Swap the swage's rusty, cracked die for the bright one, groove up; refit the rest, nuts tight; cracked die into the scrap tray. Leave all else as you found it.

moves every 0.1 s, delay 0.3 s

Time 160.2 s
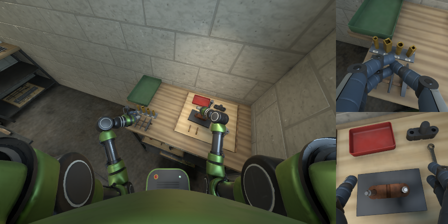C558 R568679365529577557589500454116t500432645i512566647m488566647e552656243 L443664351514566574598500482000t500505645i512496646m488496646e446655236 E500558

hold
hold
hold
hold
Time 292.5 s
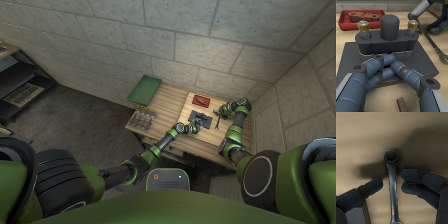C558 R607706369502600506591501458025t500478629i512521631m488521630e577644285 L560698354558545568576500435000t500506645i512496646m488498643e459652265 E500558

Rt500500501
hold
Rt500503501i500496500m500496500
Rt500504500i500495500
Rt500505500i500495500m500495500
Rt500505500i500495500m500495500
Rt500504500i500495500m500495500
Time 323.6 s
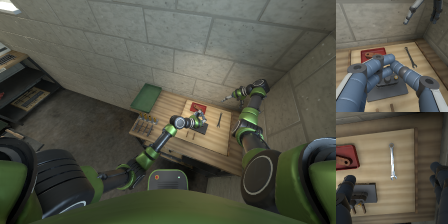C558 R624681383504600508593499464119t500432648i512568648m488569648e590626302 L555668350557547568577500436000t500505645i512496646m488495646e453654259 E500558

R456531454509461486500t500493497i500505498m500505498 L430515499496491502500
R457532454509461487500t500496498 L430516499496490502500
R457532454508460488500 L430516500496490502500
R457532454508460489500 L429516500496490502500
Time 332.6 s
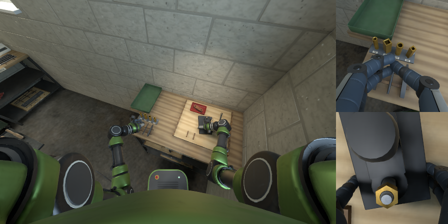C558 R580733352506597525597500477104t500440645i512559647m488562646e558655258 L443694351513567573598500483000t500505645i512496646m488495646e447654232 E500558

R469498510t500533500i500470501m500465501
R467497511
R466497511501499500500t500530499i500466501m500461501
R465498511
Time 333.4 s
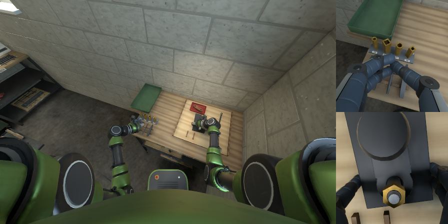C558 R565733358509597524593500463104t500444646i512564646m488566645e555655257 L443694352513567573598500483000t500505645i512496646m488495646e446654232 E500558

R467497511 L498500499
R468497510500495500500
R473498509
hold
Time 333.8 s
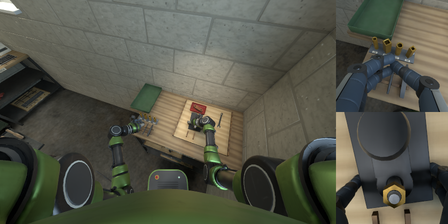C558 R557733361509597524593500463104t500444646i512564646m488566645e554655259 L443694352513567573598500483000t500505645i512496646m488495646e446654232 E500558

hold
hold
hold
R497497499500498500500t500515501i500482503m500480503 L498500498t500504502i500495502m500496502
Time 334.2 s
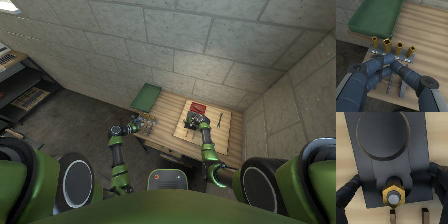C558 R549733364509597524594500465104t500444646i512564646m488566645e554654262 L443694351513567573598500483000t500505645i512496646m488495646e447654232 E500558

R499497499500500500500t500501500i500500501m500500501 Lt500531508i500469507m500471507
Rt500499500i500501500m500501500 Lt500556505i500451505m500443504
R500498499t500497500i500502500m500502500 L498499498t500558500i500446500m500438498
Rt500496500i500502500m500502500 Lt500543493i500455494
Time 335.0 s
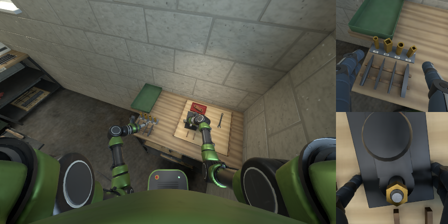C558 R550732364509597524593501464112t500441646i512569645m488571645e554654261 L443694351513567573598500483114t500567650i512439651m488433650e448654232 E500558

R500452498m500498501
R500441497502498500500
R501436495505496499500i500499500
R503442488512489499500 Lt500499500
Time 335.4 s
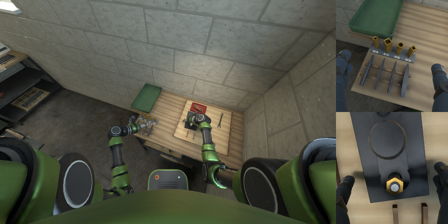C558 R550727364509597524594500465126t500427646i512575646m488576646e554655260 L443694351513567573598500483126t500576646i512426647m488426647e447654232 E500558

R505452481520483498500
R506465476526477498500
R507473474529474497500
R507479474529474497500
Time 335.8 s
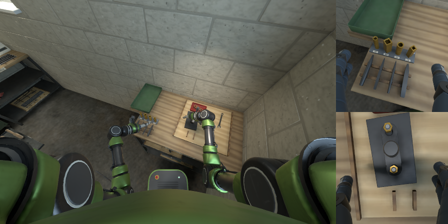C558 R550709363508595529595502468126t500424646i512574646m488574646e554655255 L443694351513567573598500483126t500576646i512426647m488426647e448654232 E500558

R506482476528475497500
R505486479524479498500
R504489484519484498500
R502493490512490499500
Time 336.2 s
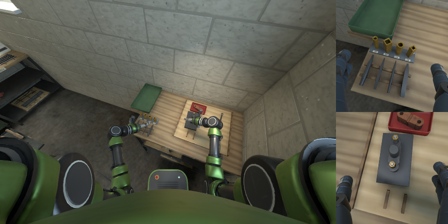C558 R552699356499583556600504495126t500424646i512574646m488574646e551655240 L443694351513567573598500483126t500575646i512426647m488426647e447654232 E500558

R501496495507495499500
hold
hold
hold
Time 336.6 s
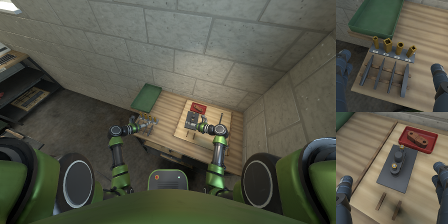C558 R553695351488568572599501515126t500424646i512574646m488574646e548655233 L443694351513567573598500483126t500575646i512426647m488426647e447654232 E500558

hold
hold
hold
hold
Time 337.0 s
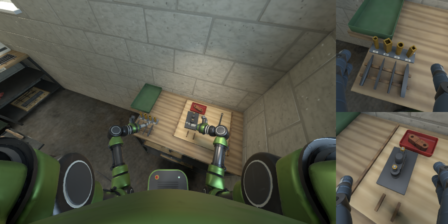C558 R553694351487567573599500517126t500424646i512574646m488574646e548654232 L443694351513567573598500483126t500575646i512426647m488426647e447654232 E500558

hold
hold
hold
hold
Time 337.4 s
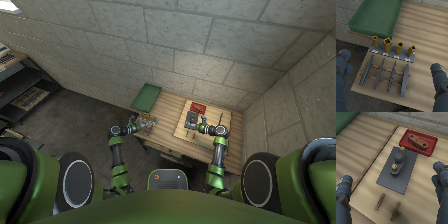C558 R553694351487567573599500517126t500424646i512574646m488574646e548654232 L443694351513567573598500483126t500575646i512426647m488426647e447654232 E500558

hold
hold
hold
hold
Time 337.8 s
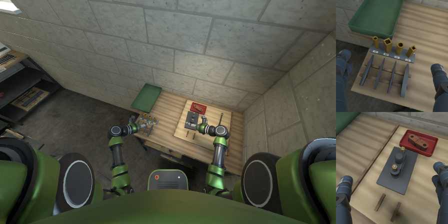C558 R553694351487567573599500517126t500424646i512574646m488574646e548654232 L443694351513567573598500483126t500575646i512426647m488426647e447654232 E500558

done
